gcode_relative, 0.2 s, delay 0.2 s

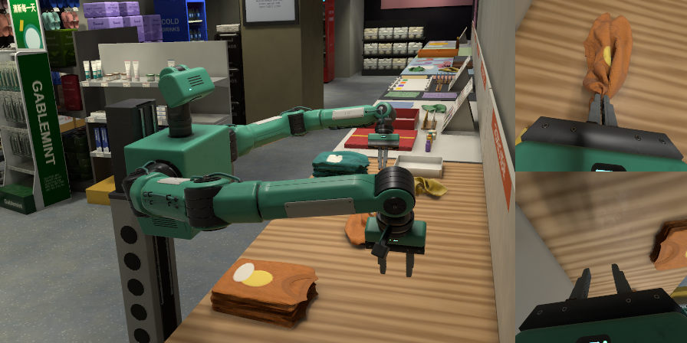R 754 -399 205, 0 36 -93, -100 -1 -1, 40. L 611 467 155, 4 -54 -84, -100 -7 0, 4. Base. Camera 847 -1387 727, -35 89 -30, 94 35 -5

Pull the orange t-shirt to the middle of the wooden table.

T2 G91 G1 X-1.7 Y16.2 Z-20.1 A1.1 B0.1 C-0.9 S6.0
